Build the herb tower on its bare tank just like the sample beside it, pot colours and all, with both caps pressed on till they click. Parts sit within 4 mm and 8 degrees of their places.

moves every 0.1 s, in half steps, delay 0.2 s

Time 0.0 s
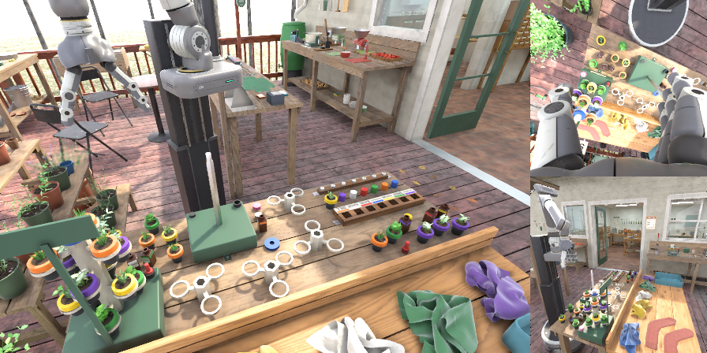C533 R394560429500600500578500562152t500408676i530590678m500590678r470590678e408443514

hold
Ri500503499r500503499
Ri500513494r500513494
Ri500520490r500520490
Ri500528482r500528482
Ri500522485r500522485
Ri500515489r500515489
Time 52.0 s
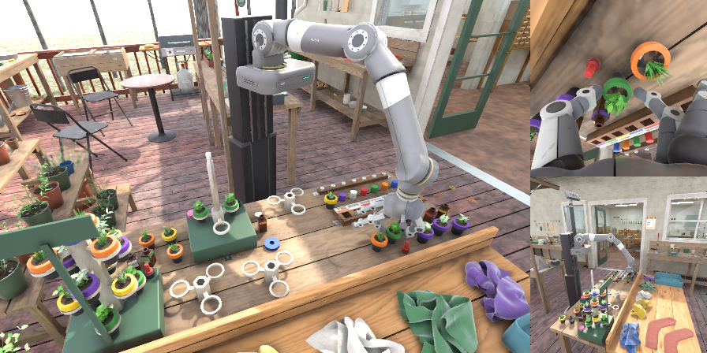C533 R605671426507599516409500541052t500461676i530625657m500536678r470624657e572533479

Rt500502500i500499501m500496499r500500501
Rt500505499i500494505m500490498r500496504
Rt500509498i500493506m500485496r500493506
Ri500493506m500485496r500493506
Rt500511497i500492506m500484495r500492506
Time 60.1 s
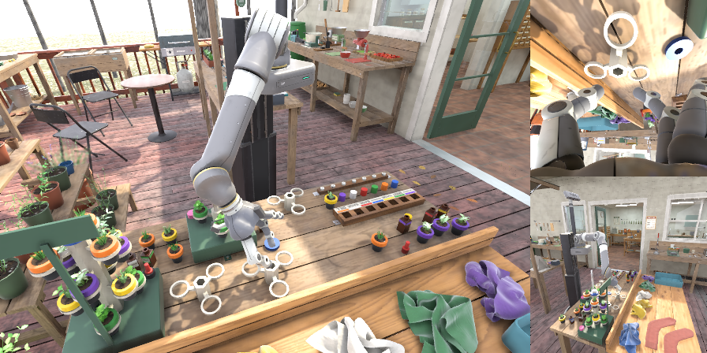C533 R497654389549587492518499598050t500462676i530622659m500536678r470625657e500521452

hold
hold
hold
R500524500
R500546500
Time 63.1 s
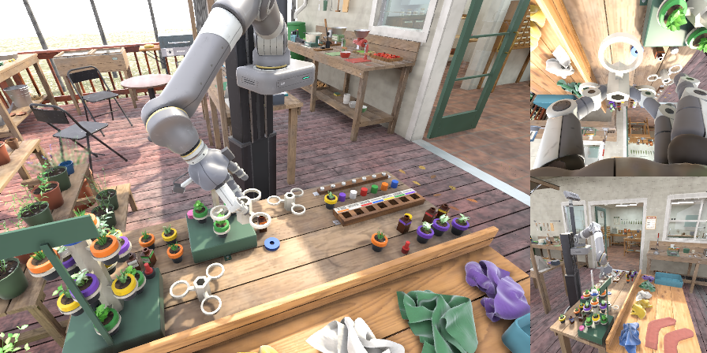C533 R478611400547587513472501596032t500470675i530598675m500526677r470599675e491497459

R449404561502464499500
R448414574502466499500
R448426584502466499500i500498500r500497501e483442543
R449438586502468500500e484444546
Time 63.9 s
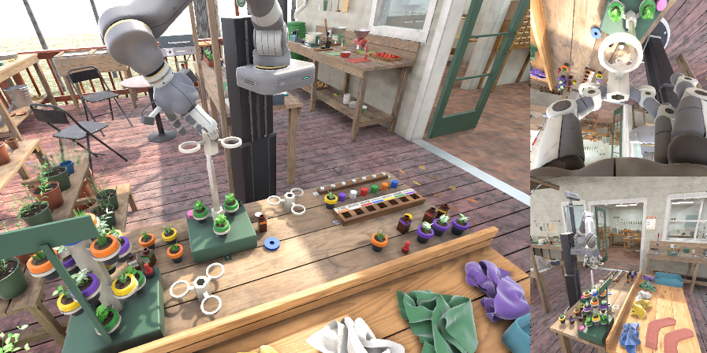C533 R456575429535587534429501571032t500470675i530594676m500526677r470594676e485472476

R494520507
R500506502502498500500
hold
hold
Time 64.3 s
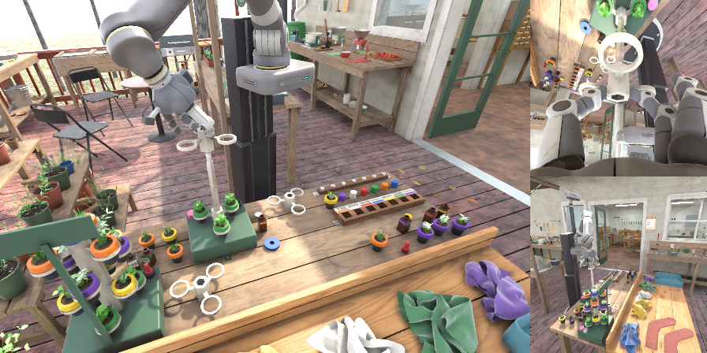C533 R452578435533587537425501566032t500470675i530594676m500526677r470594676e484471477

hold
R500510502
R499522504500498498500
R500530502
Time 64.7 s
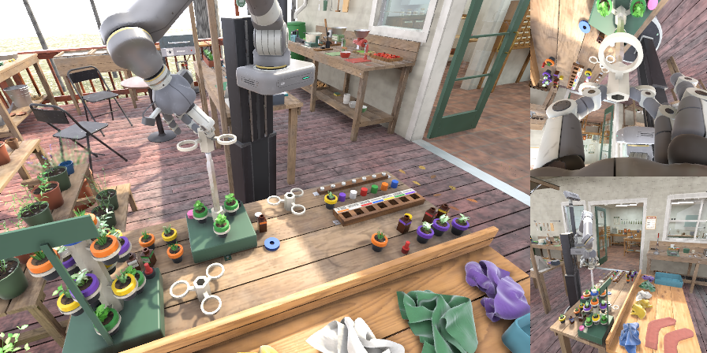C533 R452578435533587538424500565032t500470675i530594676m500526677r470594676e484472477

R500534498
R500534500
R500534500
R500542500
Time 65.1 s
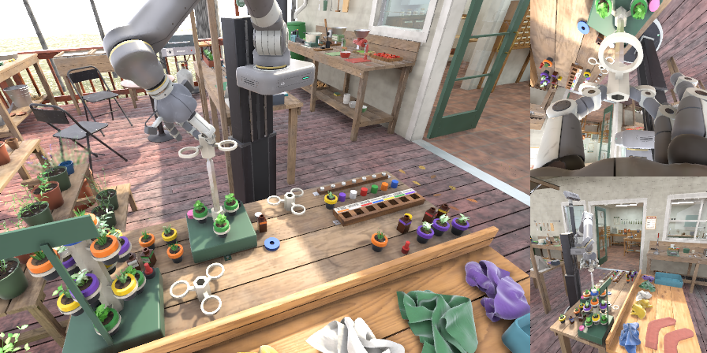C533 R452585435533586539424501564032t500470675i530594676m500526677r470594676e483475474

R500554500
R500570500
R500586500
R500594500
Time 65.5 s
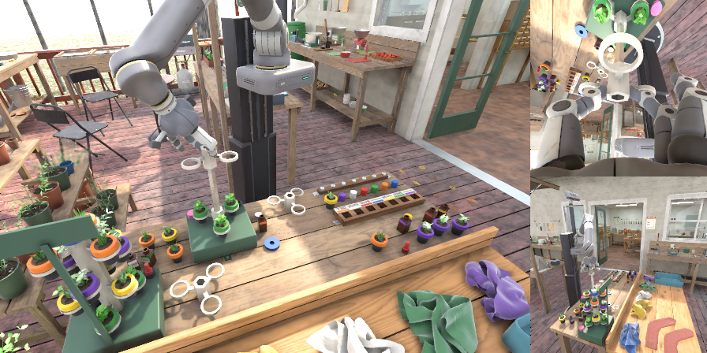C533 R452595435533586539424501565032t500470675i530594676m500526677r470594676e482480471

R500596500
R500594502
R500592502
R500578502
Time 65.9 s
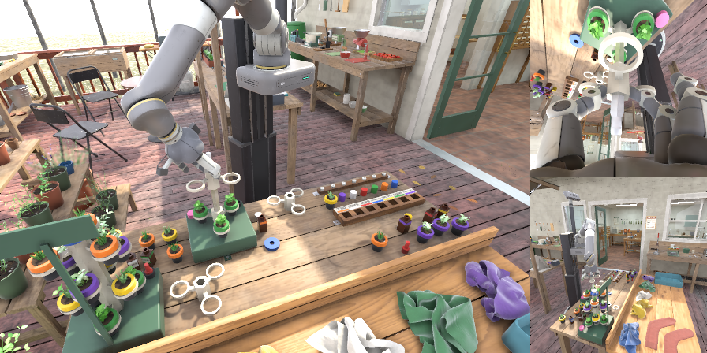C533 R452615435534586539424501564032t500470675i530594676m500526677r470594676e480492464

R500562500e486540488
R502542500
R500524502t500510497m500485495
R500512502t500504499m500495499
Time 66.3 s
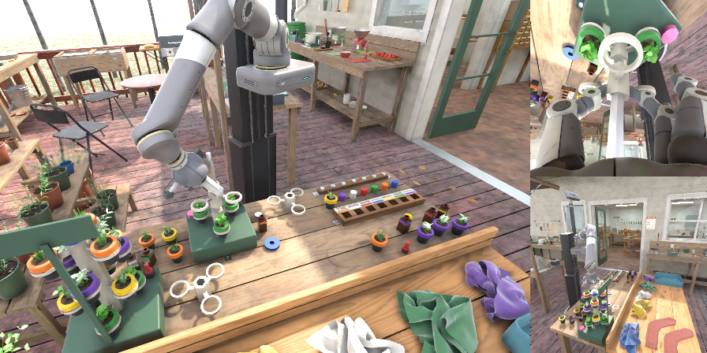C533 R452633435533586539423501564032t500470675i530594676m500526677r470594676e477504460

Rt500499500m500501500
R500500500t500498500m500502500
Rt500497500m500503500
Rt500496500m500504500
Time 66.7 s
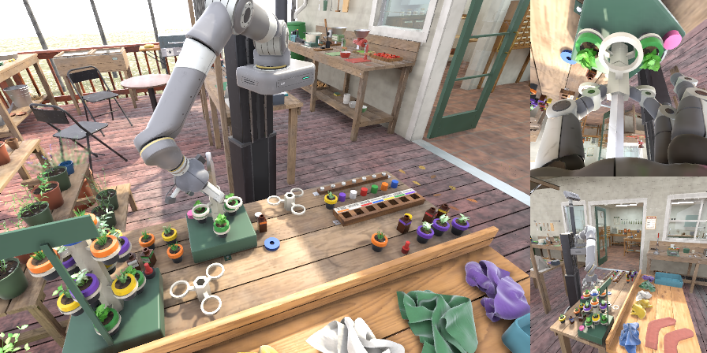C533 R452637435533586539424501565034t500469675i530594676m500527678r470594676e476506459

Rt500493500i500514493m500507500r500514493
Rt500495500i500520489r500517491
Rm500505500r500517490
R497492497t500495500i500518488m500506500r500516489
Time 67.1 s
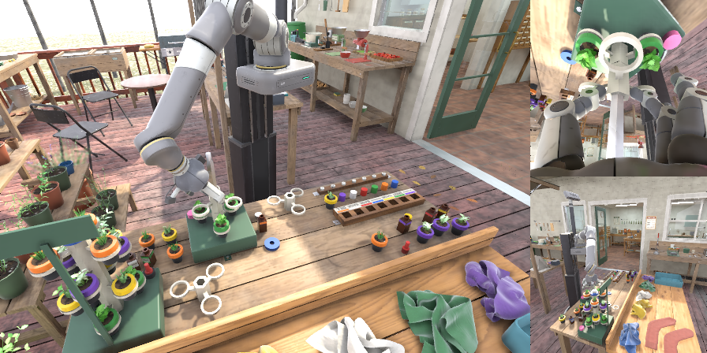C533 R452637435533586538424501565043t500465675i530596675m500531678r470597675e476506459

R487476486t500493500i500513491m500508500r500514490
R477458476i500509493r500511492
R476450471i500503497
R486444482500498502500i500502498r500502498
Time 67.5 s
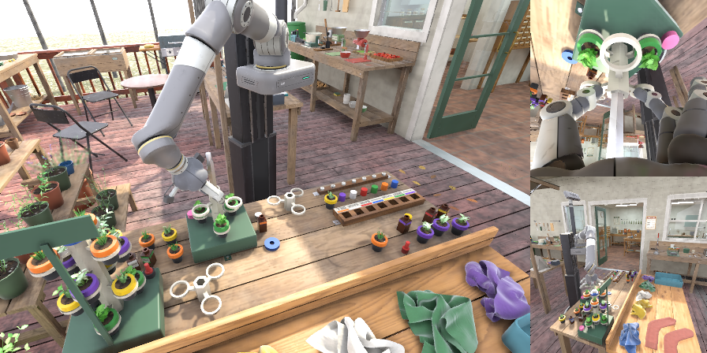C533 R451634434533586538424501564056t500460675i530621660m500539678r470619662e476506459

R508440508495494503500i500503497
R534438535492488506500i500505496r500502498
R556440557490484508500r500503497
R570446567489482510500i500503497
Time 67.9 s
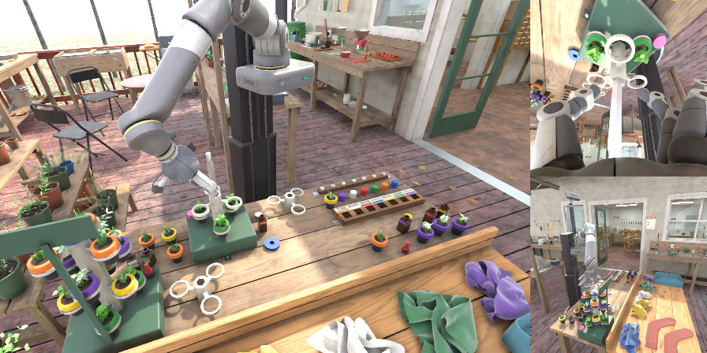C533 R448622431531587537422501563063t500456675i530621660m500542678r470623659e477498462

R582454574489478510500
R598462578488474507500e570398573
R611478573488470507500e566416572
R620496563488466505500
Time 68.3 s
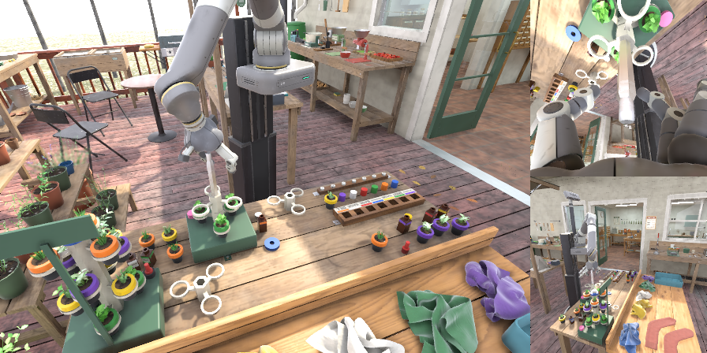C533 R463610445520592533414501551064t500456675i530625657m500542678r470622659e493474473

R624516550491462504500
R625534538493462502500
R623548529495462503500
R620556524496462501500
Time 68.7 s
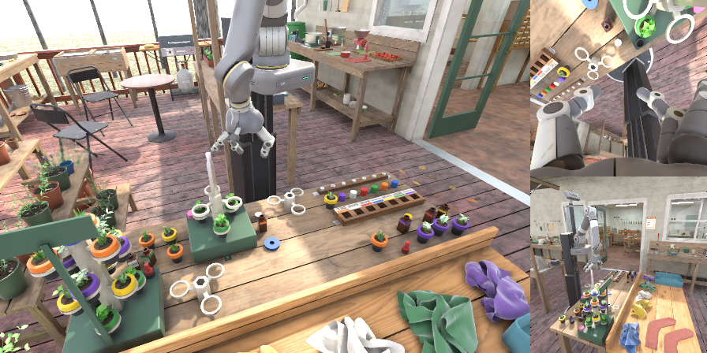C533 R488609460508596527404501527064t500456675i530625656m500542678r470622659e507459487

R619562520496464499500
R615566519496466499500
R615568519494466499500
R613570518494466499500
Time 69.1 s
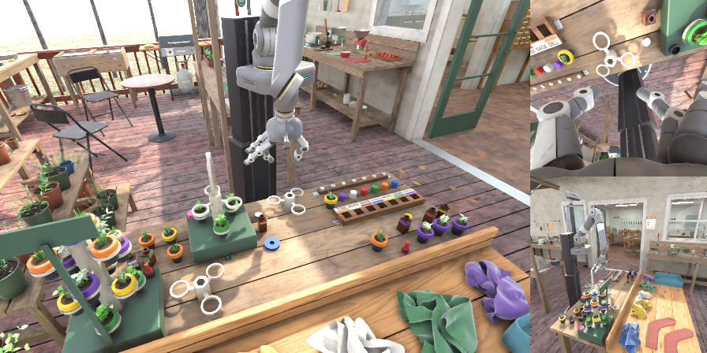C533 R515621466499597525400500498064t500456675i530625656m500542678r470622659e523463485

R613572518494468499500
R611574518495468497500
R601576517495470497500
R587578516495474497500
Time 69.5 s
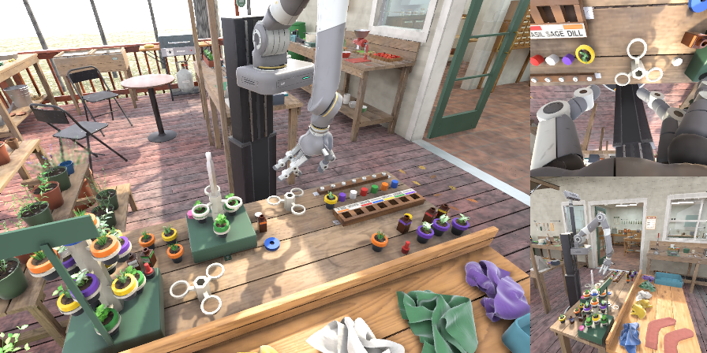C533 R540638470493598520404499472064t500456675i530625656m500542678r470622659e542475482

R559570511497482497500
R532558504497492497500e525552484
R513534499e506530485
R500510498498500500500e498508493
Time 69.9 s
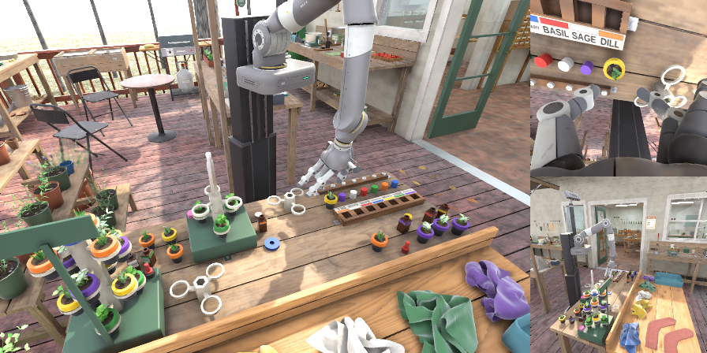C533 R559654474491598517411500454064t500456675i530625656m500542678r470622659e559490481

R500498500e496498499
Re496498499
hold
hold
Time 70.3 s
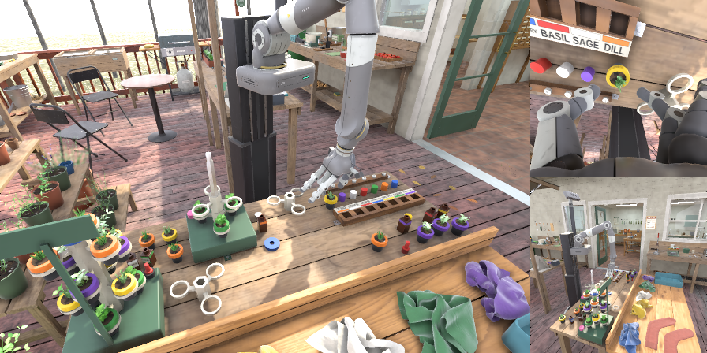C533 R561659474491598515412499453064t500456675i530625656m500542678r470622659e560494480

hold
R498524500
R498548500
R498552500
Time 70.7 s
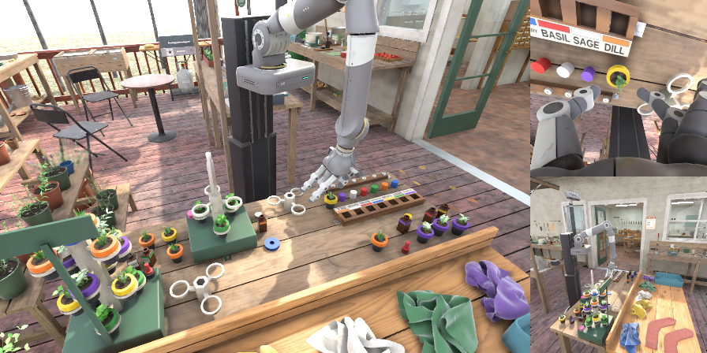C533 R561659474491598515412500453064t500456675i530625656m500542678r470622659e559493480

R500542498t500504500m500496500r500502498
R500528500m500495500
R500514500t500505500
R498506500t500505500m500495500r500503497
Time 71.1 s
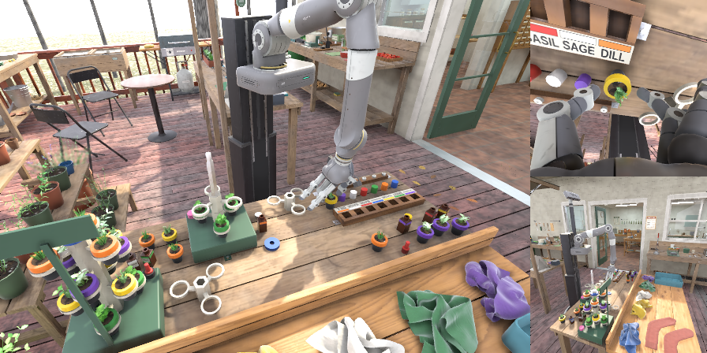C533 R561669473491598516412500453063t500456675i530625656m500542678r470622659e561503476

R500504500m500495500
Rt500504500
Rt500504500m500496500
Rt500504500m500496500
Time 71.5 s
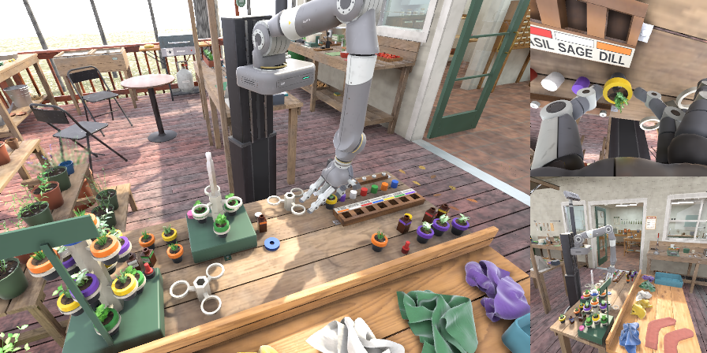C533 R561671473491598515412500453052t500461676i530625656m500536678r470621660e561505475

Rt500501500i500499501m500497500
R498496500t500504499i500495504m500492498r500501499
R500474500t500508498i500493506m500486496r500497502
R498450500t500509498i500493506m500485496r500494505
R485434494500496500500t500510498i500492506r500493505
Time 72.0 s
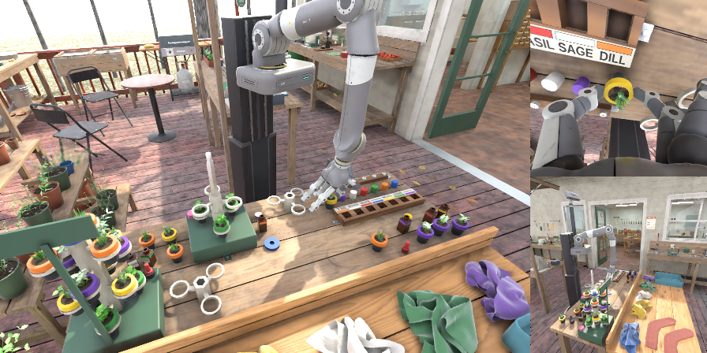C533 R561671473491598515412500453047t500463676i530624658m500534678r470620661e561505475

R467426485500492500500i500492506m500486497r500495503
R435428471502486500500i500492506r500496503
R407436460502480500500i500492505r500493504
R392444454502476500500i500492505r500493504
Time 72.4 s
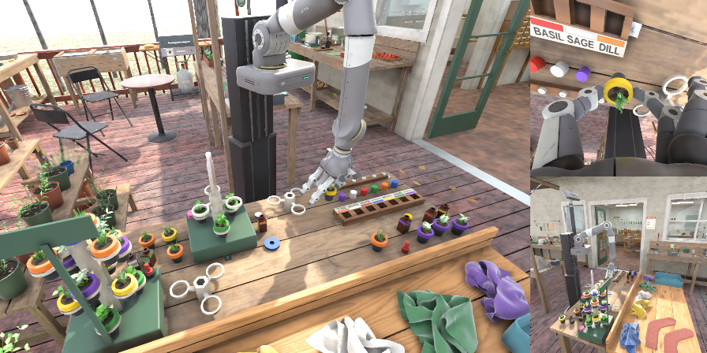C533 R557657472491599514413499450045t500464676i530614665m500532677r470611668e557492479

R388448453500476500500i500492505m500485496r500496502
R387452451500476500500i500492505r500495502
R387452451502476500500i500493504r500495503
R387454451501476502500
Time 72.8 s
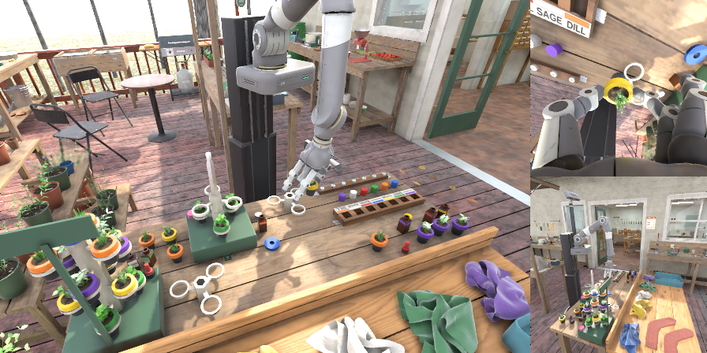C533 R535644462489599513423500436045t500464676i530605671m500533678r470604672e540480476

R387454451500476502500r500495502
R389454451500474500500i500498501r500498501
R386454453500476500500
R384456452500476502500r500497501
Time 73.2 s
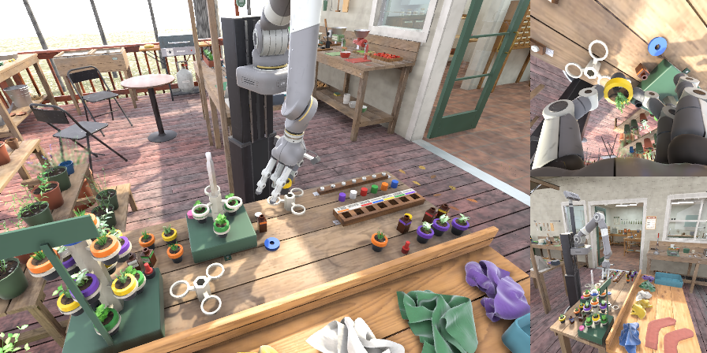C533 R509634450487599511437500422045t500464676i530599675m500533678r470599675e522472476

R389460451500476502500i500499500r500498501
R398472456500478502500
R410488463500480502500i500499500r500499500e439506497
R440512475500486500500i500498501e456518487
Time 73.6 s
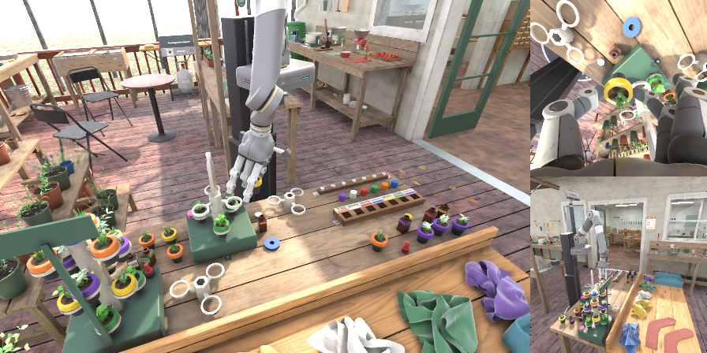C533 R484624439485599508453500412045t500464676i530597676m500533678r470596676e505468477

R470528486500494500500e480524481
R491522494500498502500
hold
hold
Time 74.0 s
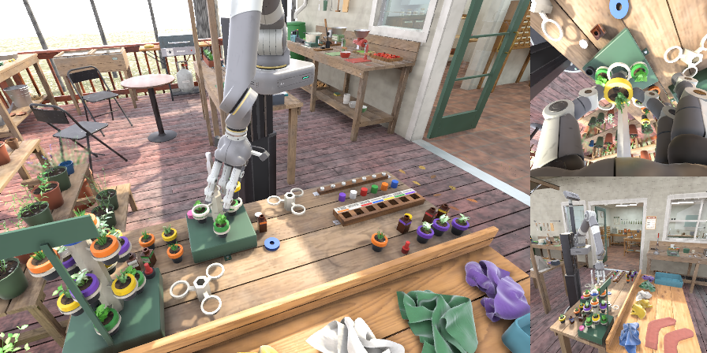C533 R470625433485599507463501407045t500464676i530595676m500533678r470594676e494471475

hold
hold
R500516500
R501532502
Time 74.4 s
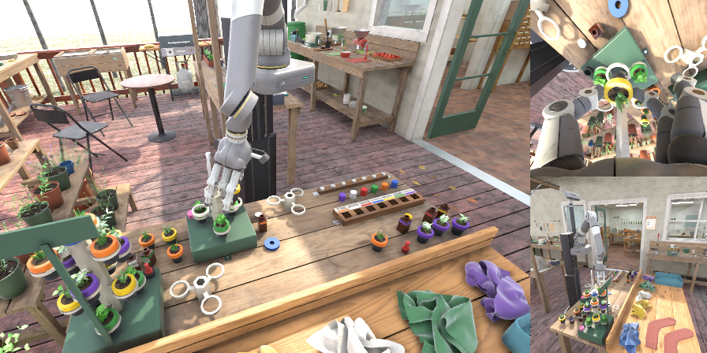C533 R470626433484598506463500407045t500464676i530595677m500533678r470594676e495472474

R500538502
R500536500
R500532500
R501528502t500507498m500489497
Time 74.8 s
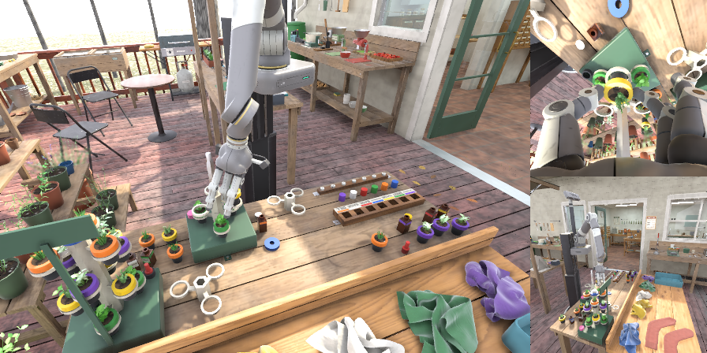C533 R470632433484598507463500407045t500464676i530595677m500533678r470595676e495476471

R500518500t500502499m500496499
R500508500t500499500m500501500
Rt500498500m500502500
Rt500497500m500503500
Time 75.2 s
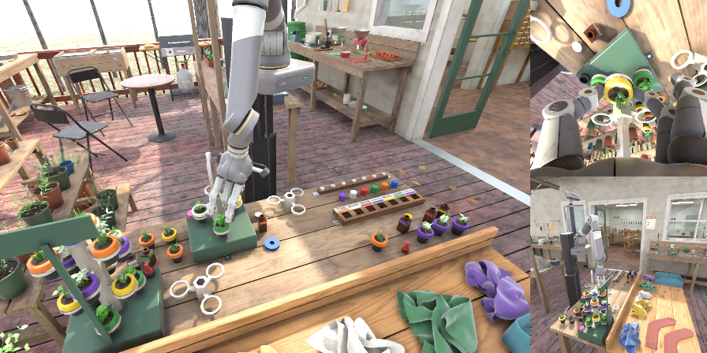C533 R470638433484598507463500407046t500464676i530595677m500533678r470595676e495480468

Rt500496500m500504500
Rt500493500i500515492m500507500r500514493
Ri500519490r500520489
Ri500518489r500522486
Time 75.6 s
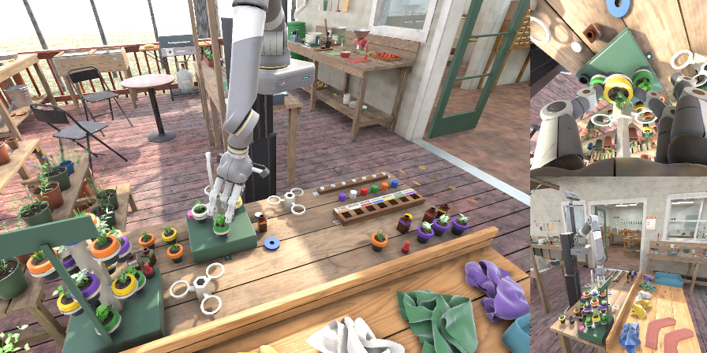C533 R470638433484598506463500407053t500460676i530595677m500537678r470595676e495480468

Ri500514490m500502500r500516489
R500492500i500510492r500511491
R500470500i500509492r500507494
R498446501i500506495
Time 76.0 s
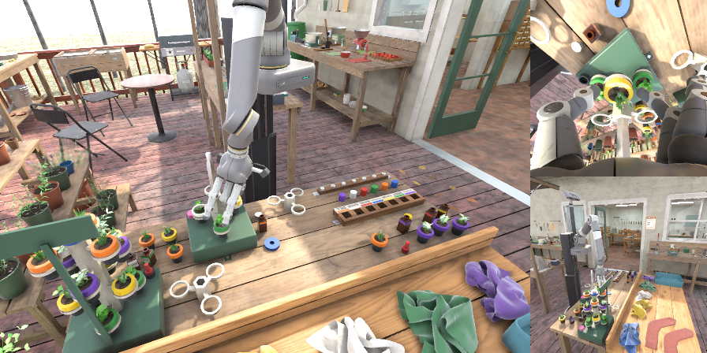C533 R470638433484598506463500407063t500456676i530617664m500542678r470620661e495480468

R493432502r500505496
R476428504500502500500i500502498
R439434512500506498500
R404448521499512496500
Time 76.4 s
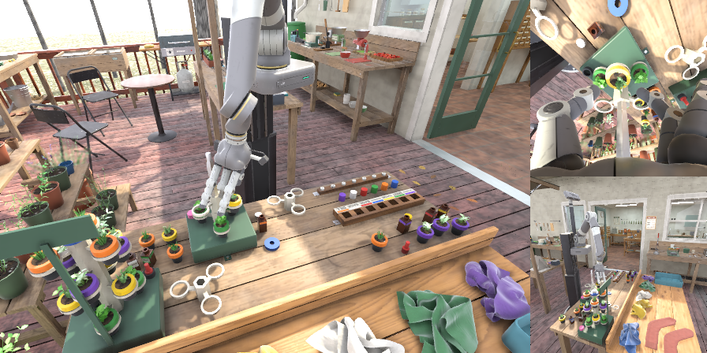C533 R468626433484599506463499407063t500455676i530624657m500542678r470622659e495473474

R380472527498520493500
R370496531498530491500
R371520529494540490500
R373538522492550492500e396542511
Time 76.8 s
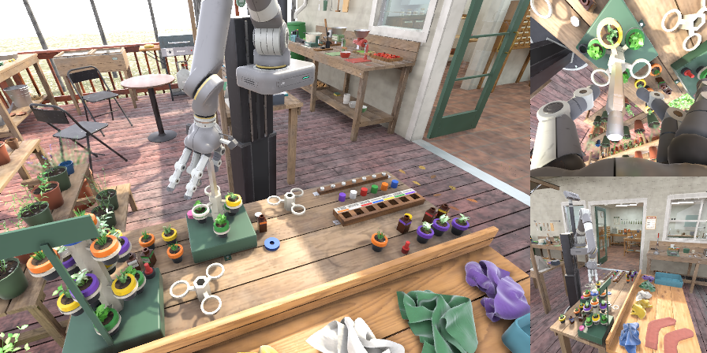C533 R446617438488599506452500412063t500455676i530624657m500542678r470625657e483466482

R374548508490554491500e397558507
R376552493488556491500
R376554483487556493500
R378554475485556494500
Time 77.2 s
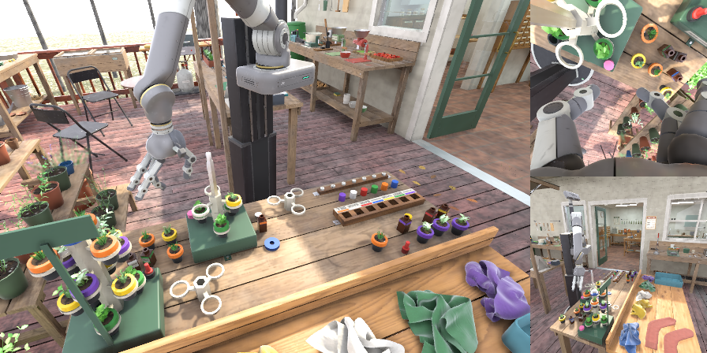C533 R418625441498600503422500437063t500455676i530624657m500542678r470625657e460475485

R381554474484554496500
R381554474484554498500
R381556472484554500500
R386558469483550502500
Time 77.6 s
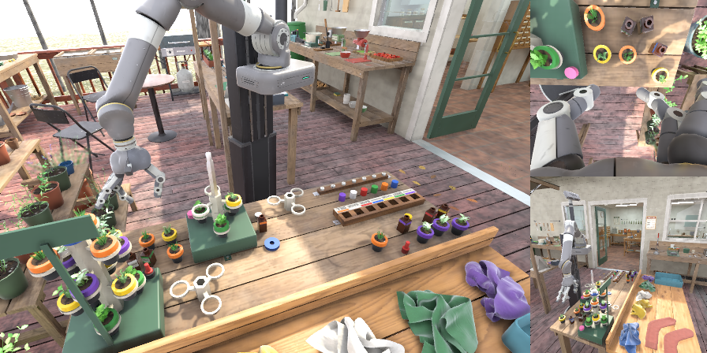C533 R391637435503600493403501475063t500455676i530624657m500542678r470625657e442494485

R398560472485544502500
R417562479487536503500
R448560485491524504500
R476548490495512505500
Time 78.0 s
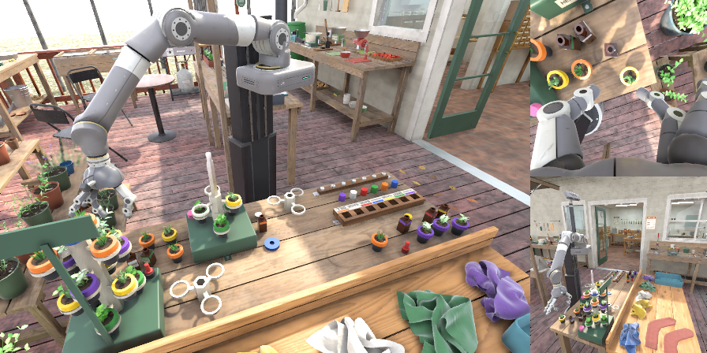C533 R367651429500599483401502512063t500455676i530624657m500542678r470625657e431518486

R493524494
hold
R500500498
hold
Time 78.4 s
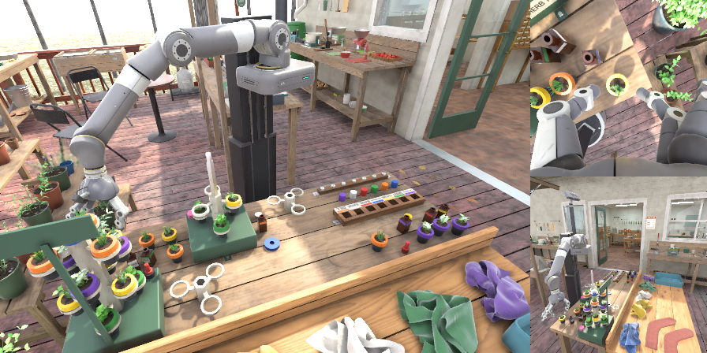C533 R361659428497598480402501520063t500455676i530624657m500542678r470625657e428532487

R502500499
hold
hold
hold
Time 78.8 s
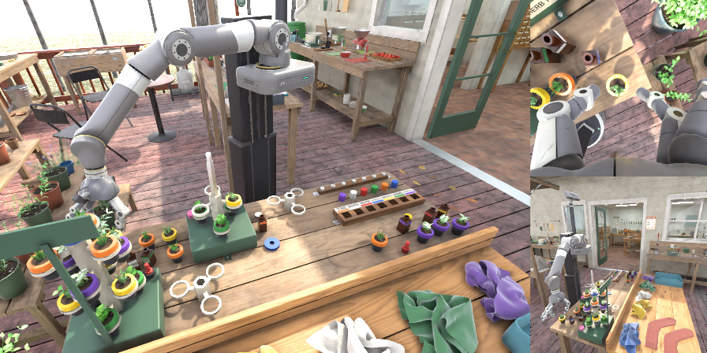C533 R361659428496598480402500520063t500455676i530624657m500542678r470625657e428531487

R500524500
R502546500
R502552500
R500542500t500504500m500496500
